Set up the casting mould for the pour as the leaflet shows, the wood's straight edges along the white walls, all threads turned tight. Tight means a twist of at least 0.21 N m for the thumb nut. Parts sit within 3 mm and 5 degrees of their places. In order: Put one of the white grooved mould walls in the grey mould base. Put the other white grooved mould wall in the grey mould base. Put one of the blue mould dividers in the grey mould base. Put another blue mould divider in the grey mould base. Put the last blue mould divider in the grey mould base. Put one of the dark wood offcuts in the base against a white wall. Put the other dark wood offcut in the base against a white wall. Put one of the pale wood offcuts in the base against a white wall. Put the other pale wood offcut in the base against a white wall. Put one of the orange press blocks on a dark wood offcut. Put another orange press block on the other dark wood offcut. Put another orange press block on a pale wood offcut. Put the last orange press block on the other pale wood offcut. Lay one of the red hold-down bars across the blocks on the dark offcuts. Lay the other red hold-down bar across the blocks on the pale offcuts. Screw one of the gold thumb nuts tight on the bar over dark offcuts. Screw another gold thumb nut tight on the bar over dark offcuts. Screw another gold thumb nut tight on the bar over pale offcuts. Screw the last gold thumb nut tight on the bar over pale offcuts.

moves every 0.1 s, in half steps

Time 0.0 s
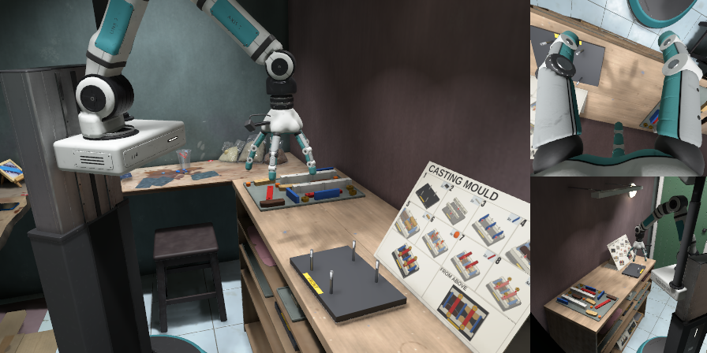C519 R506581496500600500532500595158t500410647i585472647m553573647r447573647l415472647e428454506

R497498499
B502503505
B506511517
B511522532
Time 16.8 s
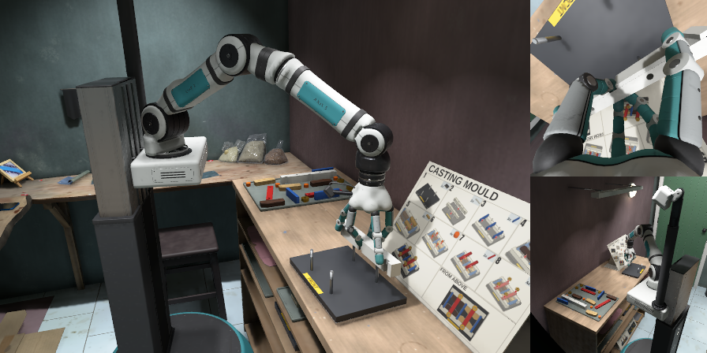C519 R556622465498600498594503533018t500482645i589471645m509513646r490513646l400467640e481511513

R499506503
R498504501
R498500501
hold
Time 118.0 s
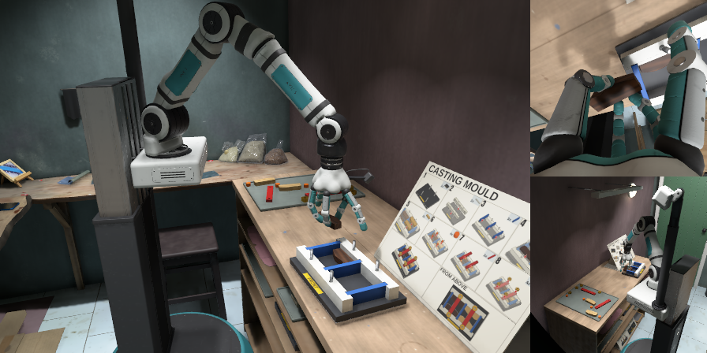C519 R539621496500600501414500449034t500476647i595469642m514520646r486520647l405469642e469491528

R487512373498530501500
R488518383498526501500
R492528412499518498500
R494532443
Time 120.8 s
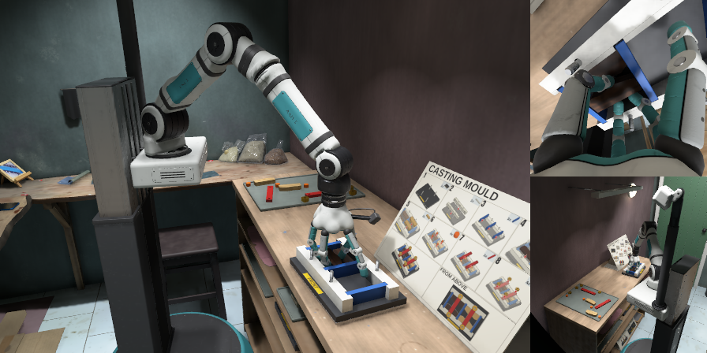C519 R536635468500600501406500466034t500476647i595469642m514520647r485520646l405469642e474504512

hold
hold
R498498501
hold
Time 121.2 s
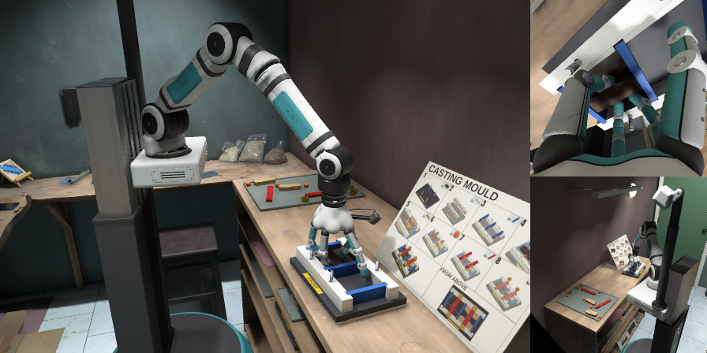C519 R536635468500600500406500466034t500476647i595469642m514520647r485520646l405469642e474504512

hold
hold
Rt500504499m499496498r501497499
R496500501t500501500m500499500r500499500
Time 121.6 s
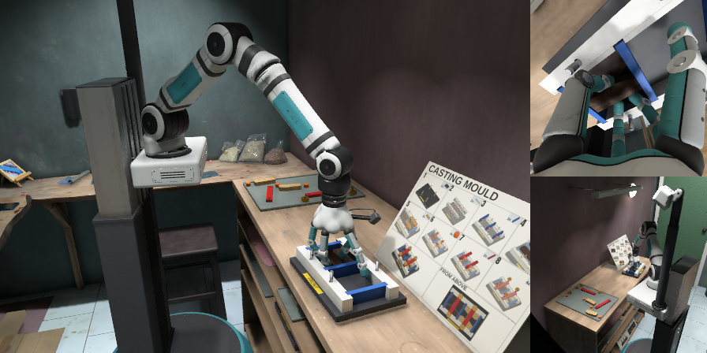C519 R536635468500600500406500465034t500475647i595469642m514520647r485520647l405469642e474504512

R496502501t500499500m500501500r500501500
R496504501m501501500r499501500
Rt500499500
Rt500498500m501501500r499500500
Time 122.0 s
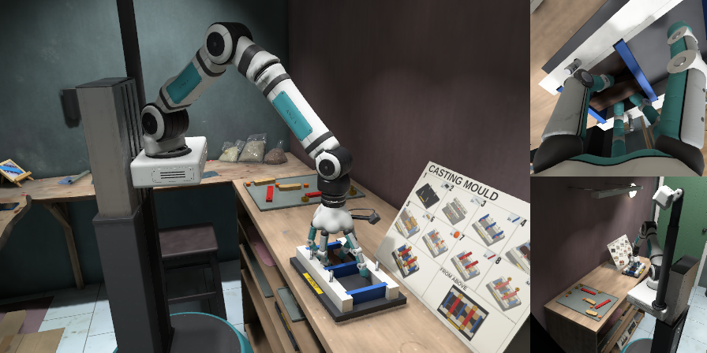C519 R536635468500600500406500466036t500475646i595469642m515522647r485522647l405469642e474504512

Rt500496501m502502500r498501500
hold
Rt500495501r498502499
hold
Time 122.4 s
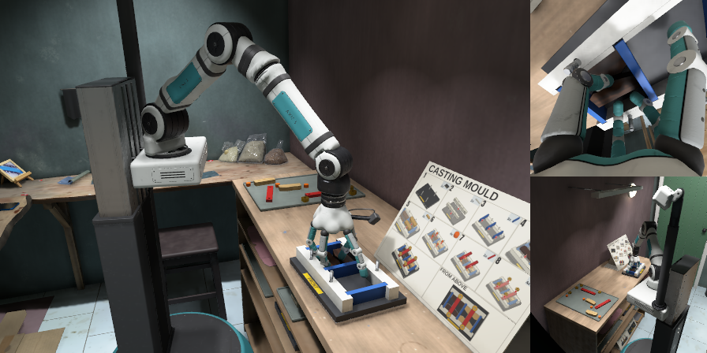C519 R536635468500600500406500466039t500473646i595469642m516522647r483522646l405469642e474504512

Rt500495501m502502500
Rt500495501r499502500
R498500501r499503501
R498494501m501502501
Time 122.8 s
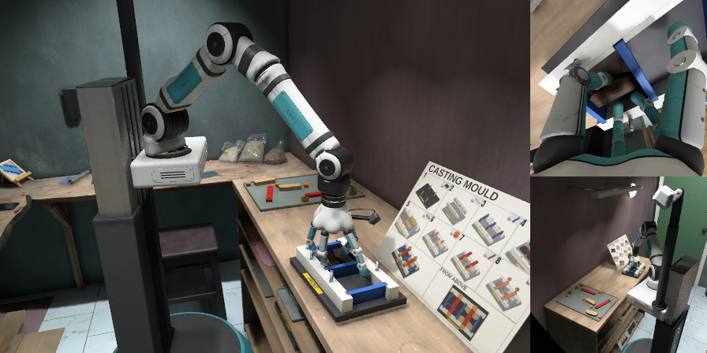C519 R536635468500600500406500466042t500471646i595469642m517523646r483522645l405469642e474504512

R499490503499500498500t500500501i518494487m499499500r500502501l482494487
R499492504501500496500t500506500m496495500r502497501
R502494506502500495500t500510500m494492500r505493501
R505496507502500493500t500512500m493491500r506491500
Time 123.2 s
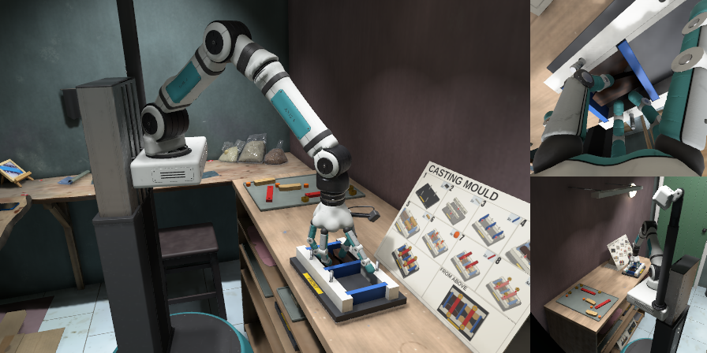C519 R537634469503600501406503466032t500476647i612463630m514519647r485520647l388464630e473503512

R505498509502502493500t500511500i501500499m496495500r507490500
R503498508502502493500t500505499m496495499r504495499
R503498508504500492500t500504499m497496499r504495499
R503498508504500492500t500506497i499500501m496494497r503496497l501500501
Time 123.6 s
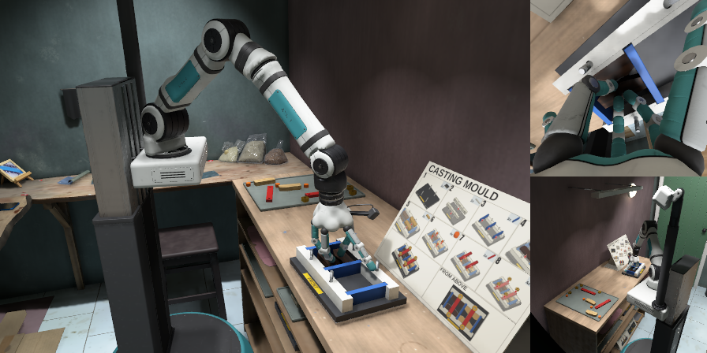C519 R538634471508600503406509466015t500485646i613463629m509512646r491513647l387463629e472502512

R503498508502502493500t500501500i500500499m499499500r501498500l500500499
R503498508502502493500t500503498i499500501m498497498r502497498l501500501
R503498508502500493500t500508495i497501503m495493495r506492495l503501503
R502504506t500500501i502500498m500499500r501499500l498500498
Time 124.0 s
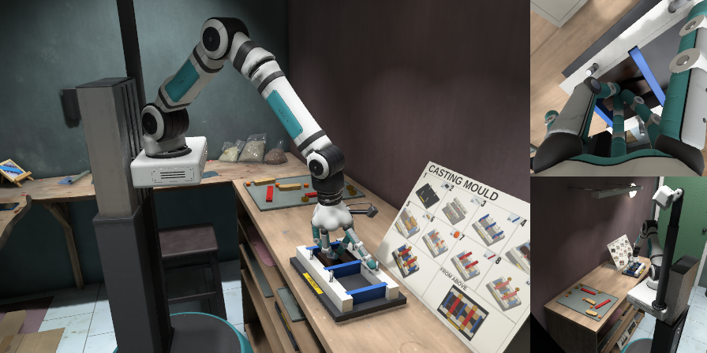C519 R539634472513599504407514467003t500492642i610464632m507507644r494507644l390464632e471501513

R499508503t500503498i500500499m497497498r503497498l500501500
R498506501t500507496i497501502m494494496r506494496l503501503
Rt500496503i502499498m501504502r499503502l496499496
Ri506498495m502505503r498505503l496498496
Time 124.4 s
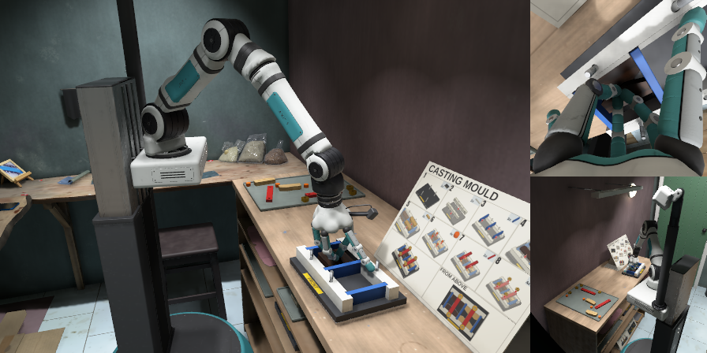C519 R539635472513599504407514467003t500491644i607465635m507507644r493506644l390465632e472502512

Rt500493504i508497492
R496500501i504499496m501504502r498505502
R489502500m501504502r498505502
R482502496m501504502
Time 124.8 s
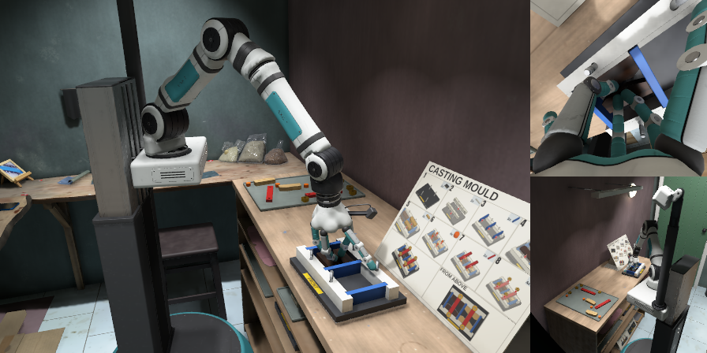C519 R538635472513599504407514467009t500486647i612464629m507509645r493509645l388463630e472501512

R479502495499500504500m501505503r498505503
R481502494499500509500r498505503
R482504496498500511500m502505503r498505503
R482504496495500515500m502505503r498505503
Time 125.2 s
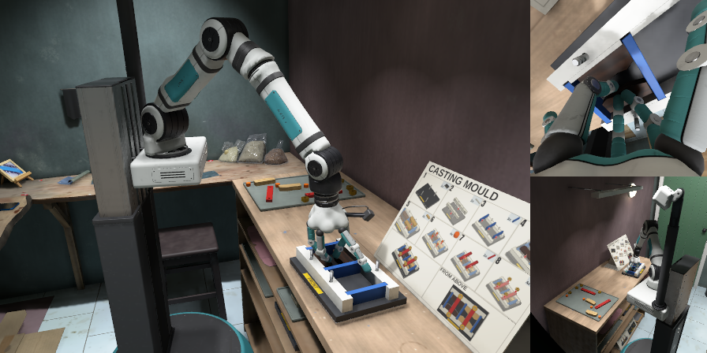C519 R535635471508600503406509467010t500486647i612464629m507510646r492510646l388463630e471501512

R482504496495500515500m503505503
R482504496495500510500m503505503r498505503
Rm503505502
hold
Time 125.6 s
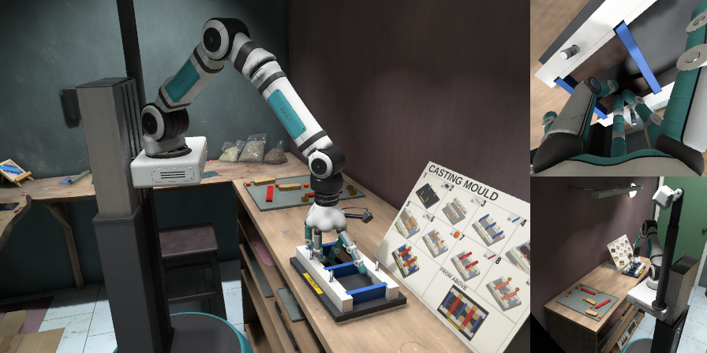C519 R532635470501600500406501467011t500486647i612464629m508511647r492511647l388463630e472502513

R494504502501500502500m503505502
hold
Rr497505502
R494498502
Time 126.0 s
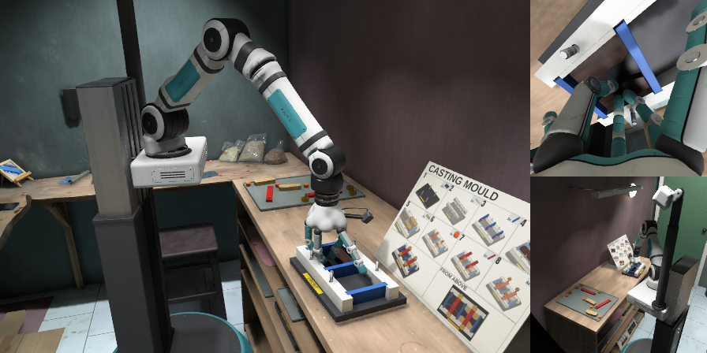C519 R532635470500600500406500467013t500486647i612464629m509511647r492511647l388463630e472502513

R493472509
R488450526t500498500m503506502r496506502
R479450567500498500500t500494500m503504500r497504500
R470466606500494500500t500491500m503504498r497504498
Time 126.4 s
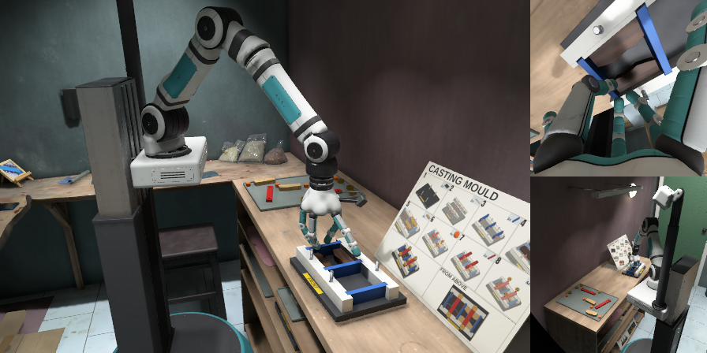C519 R530627477500600500406500466022t500484647i612464629m512517648r489517648l388463630e468495518

R467478622500484500500t500490500m504505498r496505498
R466486625500476500500t500491500m505506499r495506499
R466490625501470502500
R463492623501468502500
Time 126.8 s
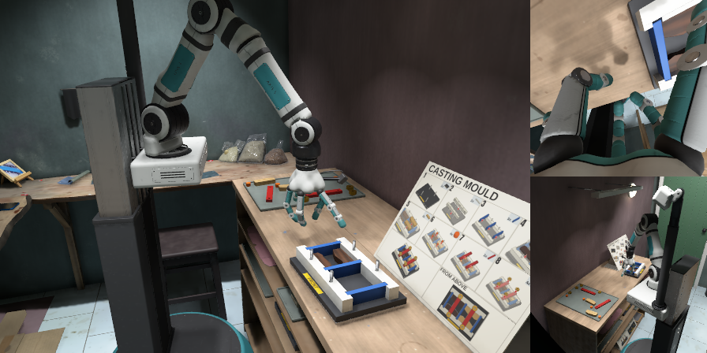C519 R523624504500600499413500451039t500472646i612464629m516522646r484522646l388463630e461485532

R463496623502464499500
R463498623502462499500
R466498625503460501500
R466500625503458501500
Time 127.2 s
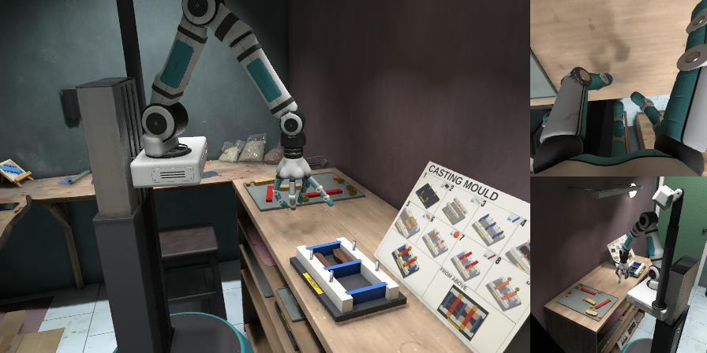C519 R515623535500600499433500426042t500472646i612464629m517523647r483523647l388463630e455479544

R465502623502458499500
R465502623502458499500
R465502623503456501500
R463504623503456501500
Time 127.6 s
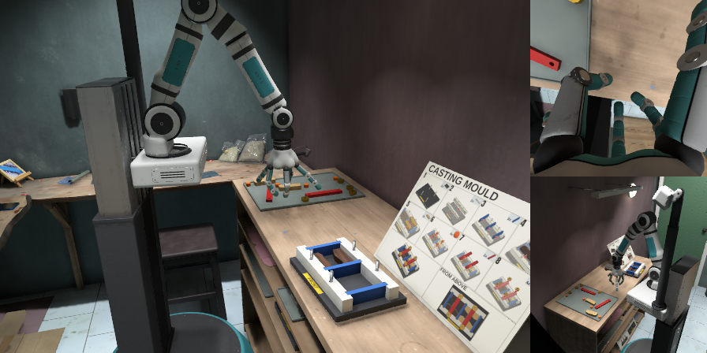C519 R509624559500600499457499410042t500472646i612464629m517523647r483523647l388463630e451477555

R466504625503456501500
R466506625503456501500
R468508624503458501500
R467508622502458499500
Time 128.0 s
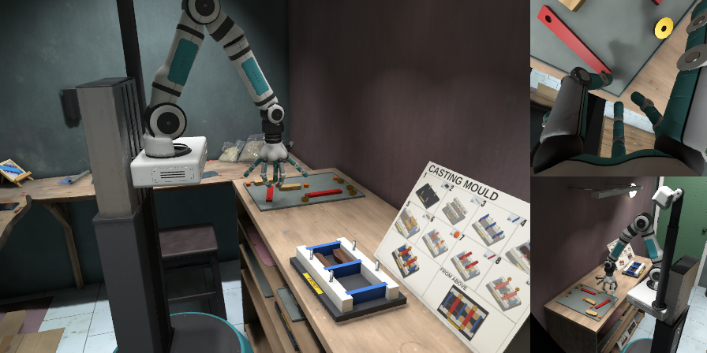C519 R501626590500600499492499400042t500472646i612464629m517523647r483523647l388463630e450478566

R465510623502460499500
R466512625503462501500
R466516625503464501500
R467518622503466501500
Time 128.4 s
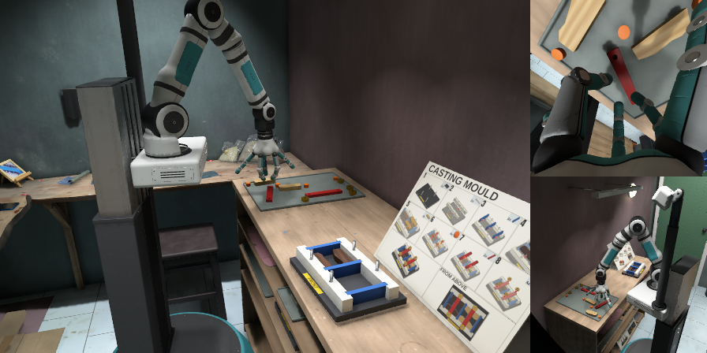C519 R494629618501600499521498402042t500472646i612464629m517523647r483523647l388463630e450481579

R468522618503470501500
R470528606503476501500
R480534580503484501500
R488534549503492501500
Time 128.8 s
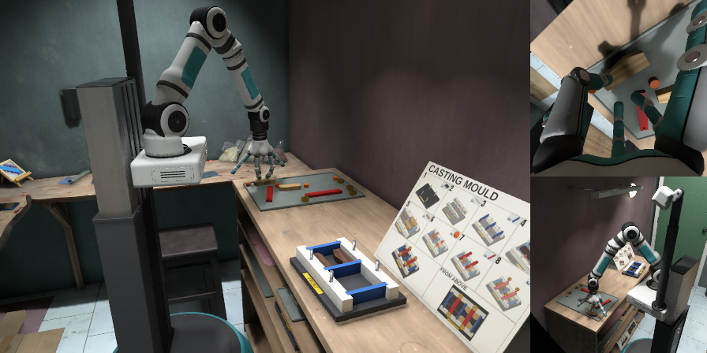C519 R488636638500600499536499407042t500472646i612464629m517523647r483523647l388463630e451488593

R495520523
R498506505
hold
R499498498502500499500
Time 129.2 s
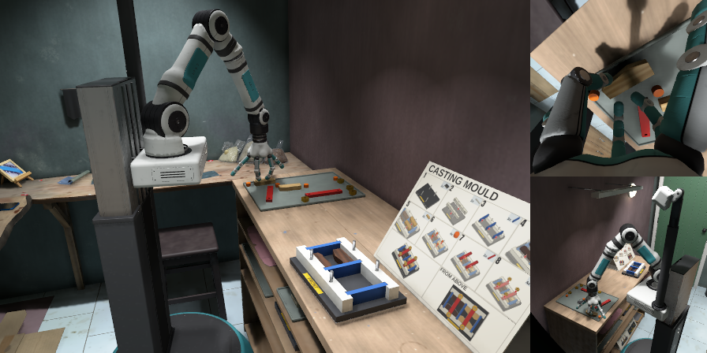C519 R488638640500600500536500407042t500472646i612464629m517523647r483523647l388463630e452490596

hold
R499500498
R501504497
R501510496
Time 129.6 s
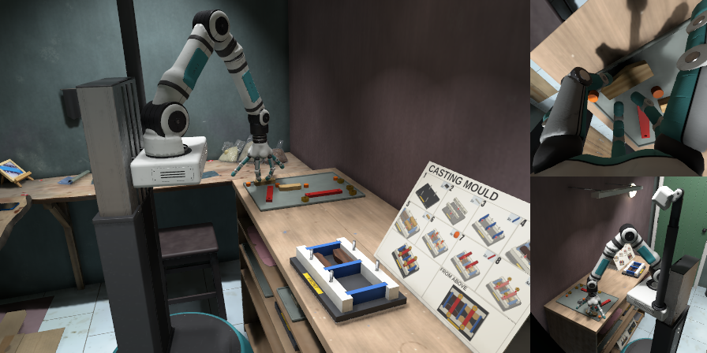C519 R488638640500600500536500407042t500472646i612464629m517523647r483523647l388463630e453491596

R501518496
R499522498
R499514498
hold
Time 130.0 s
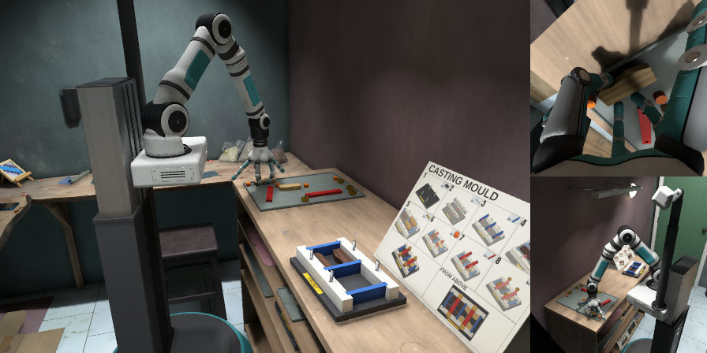C519 R489643640500600500536500407042t500472646i612464629m517523647r483523647l388463630e455493598

hold
Rt500502500m499498500r501498500
Rt500505500m497496500r503496500
hold
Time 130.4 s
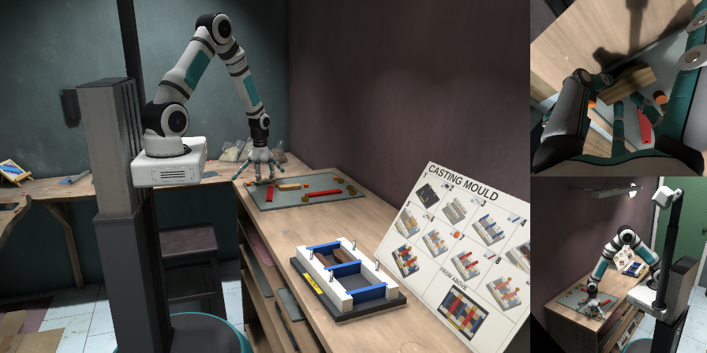C519 R489643640500600500536500407036t500475647i612464629m516521647r485521647l388463630e455493598

Rt500505500m497496500r503496500
Rt500505500m497496500r503496500
Rt500500499m498498500r500499500
Rt500503498i499500501m498497498r502497498l501500501
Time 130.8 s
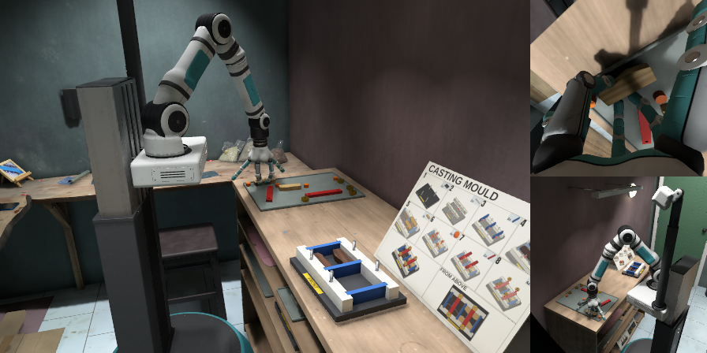C519 R489642640500600500536500407032t500477647i612464629m514519648r486519647l388463630e454493598

Rt500505497i495501504m498496497r503496497l505502504
Ri494502505r502497498l506502505
Rt500506498i494502505l506502505
Ri494502505r501497499l506502505
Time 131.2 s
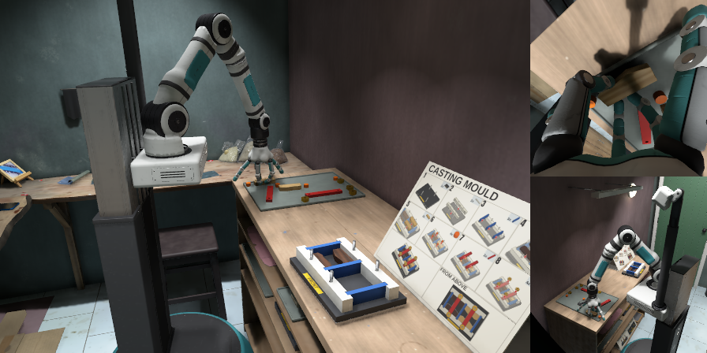C519 R489643640500600500536500407030t500477646i606466634m513519646r487519646l394465635e455493598

Ri494502505l506502505
Ri494502504l506502504
Ri494502504m499496499
Ri495502503l503501502
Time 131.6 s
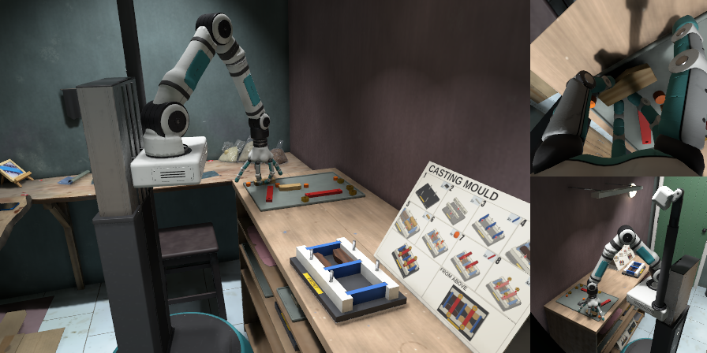C519 R489643640500600500536500407030t500477647i599468640m513519646r487519646l401468640e455493598

Ri495501503l504501502
R499498496
hold
hold
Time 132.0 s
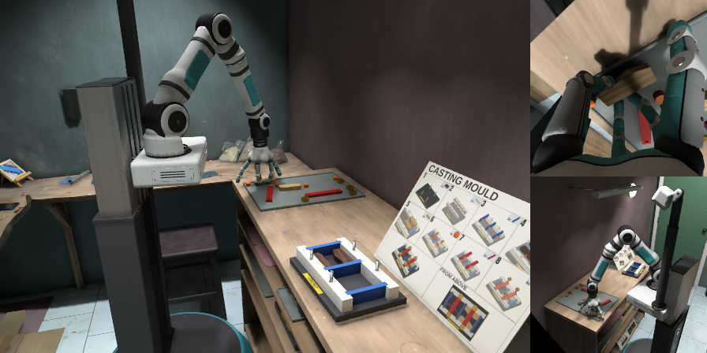C519 R489643639500600500536500407030t500477647i595469642m513519647r487519646l404469642e455493598

R498494494
R502470482
R509446465m499495498r500496498
R521442429500506500500
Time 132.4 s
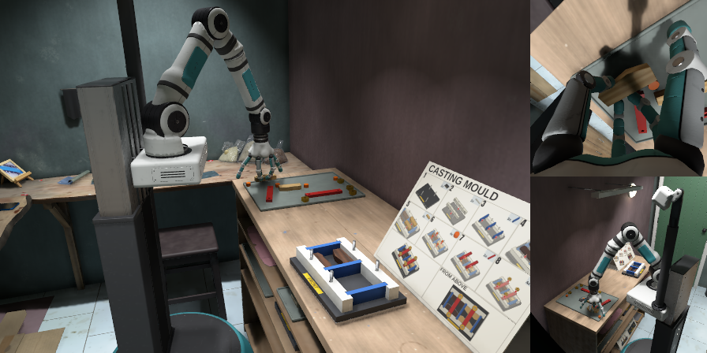C519 R490635634500600500536500407030t500477647i595469642m513519647r487519646l404469642e453489593

R531450396500510500500
R535460379500516500500
R536468375500524500500
R537474372498528501500
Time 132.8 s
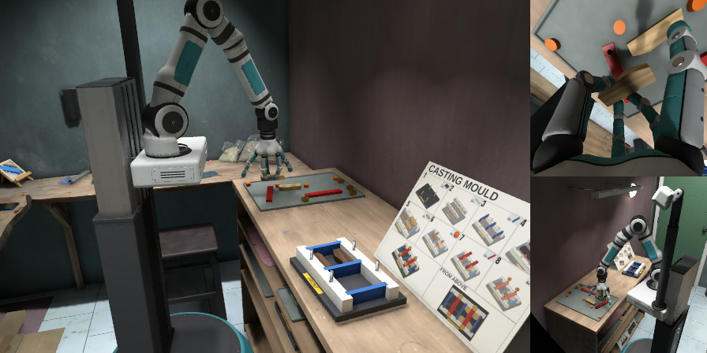C519 R497628611500600501524501403030t500477647i595469642m513519646r487518646l404469642e450481576

R536478370497530499500
R536482370497532499500
R537484372498534501500
R539486371498536501500
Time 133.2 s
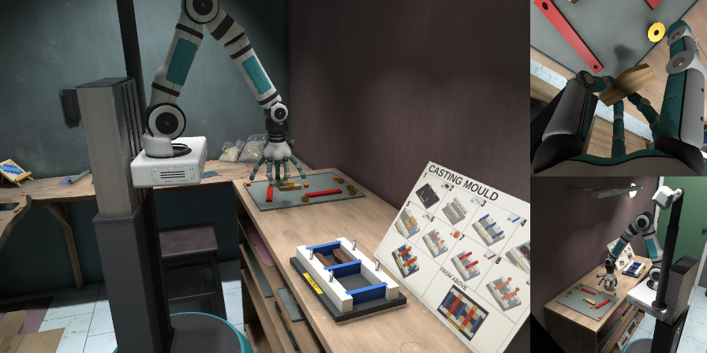C519 R505624583500600501501501400030t500477647i595469642m513519646r487518646l404469642e450477563

R538488370497538499500t500506497m500495498r500497500l501501501
R538490370497538499500
R538490370497540499500
R538492370498540501500
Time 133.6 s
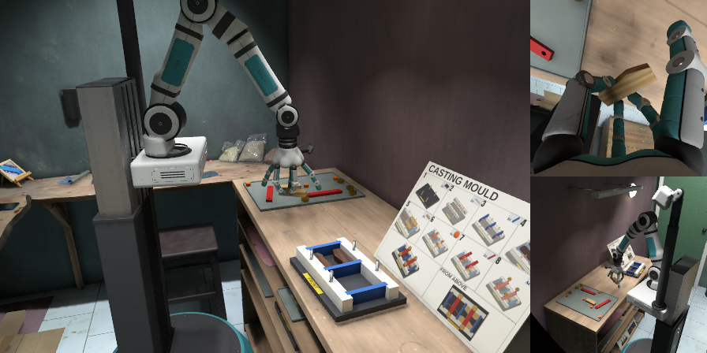C519 R514621551500600501468501405030t500477646i595469642m514518646r487519647l405469642e451477553

R538492370498540501500
R538494370497540499500
R538496370497540499500
R538498370498540501500
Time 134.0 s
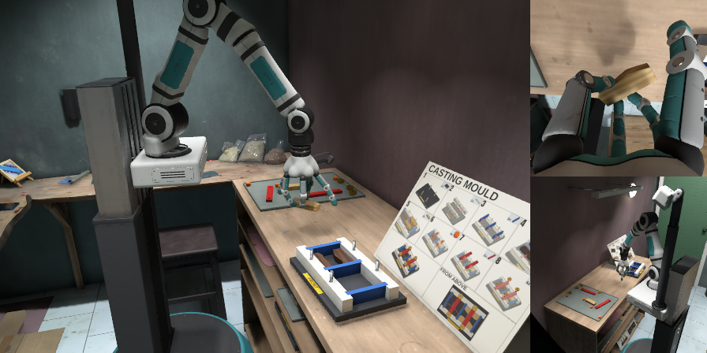C519 R522620523500600501441501419030t500477646i595469642m514518646r487519647l405469643e456480542

R538498370498538501500
R538498370497538499500
R538500370497536499500
R538502370498534501500
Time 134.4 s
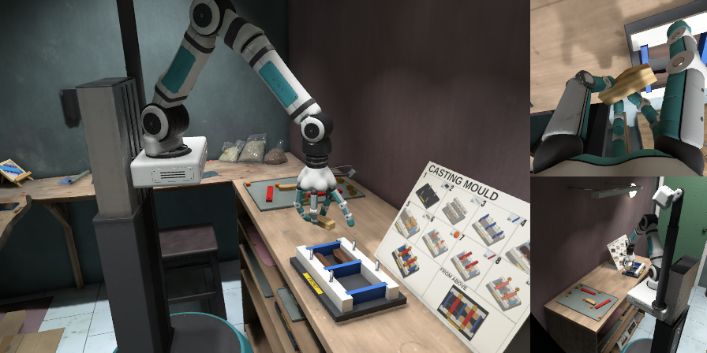C519 R530620495500600501421501439030t500477646i595469642m514518646r487519647l405469643e463487530

R539504371498534501500
R539506371497532499500
R537510372497530499500
R537514377497526499500
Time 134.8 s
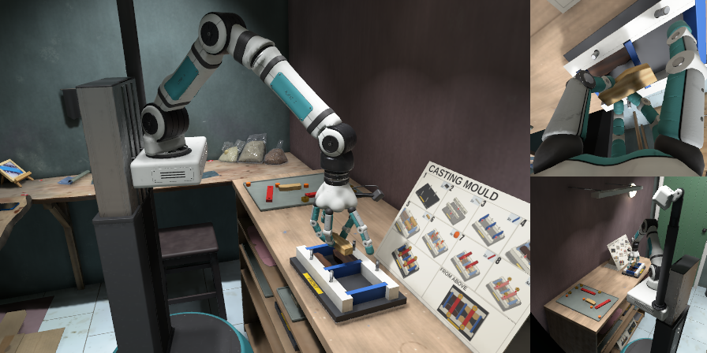C519 R538622466500600501409500459030t500477646i595469642m514518646r487519647l405469643e470498516

R534518386497522499500
R525526415498514501500
R517530445
R508520474
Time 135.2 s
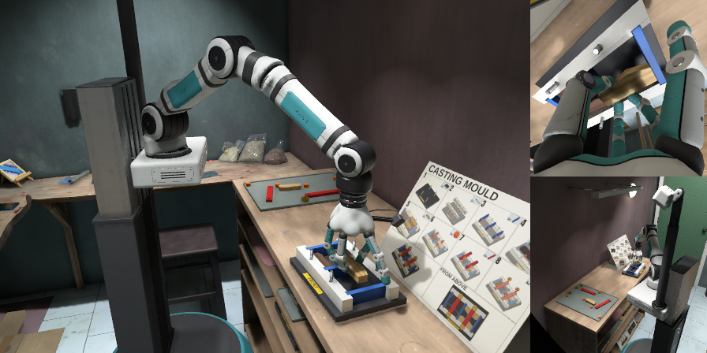C519 R543627450499600501406499467030t500477646i595469642m514518646r487519647l405469643e475512505

R501504496499500498500
R499496503m501496499r499496499
hold
hold
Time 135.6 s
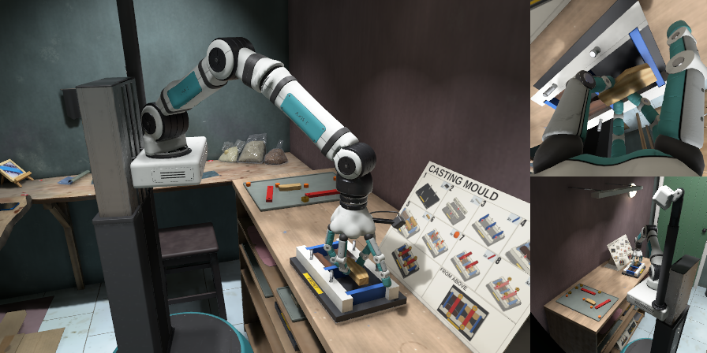C519 R543628449500600501406500467030t500477646i595469642m514519646r486518647l405469643e476513504

R499500504497500499500
R498502507
R498508507
R499514503
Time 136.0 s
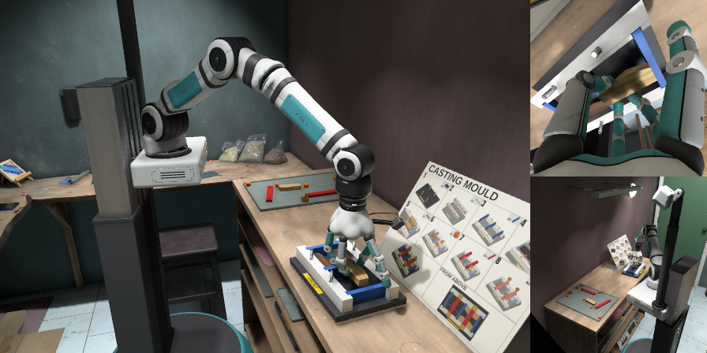C519 R544630450500600500406500467030t500477646i595469642m514519646r486518647l405469643e476513504

R498518501
R498518501
R497518503
R499518503500498500500
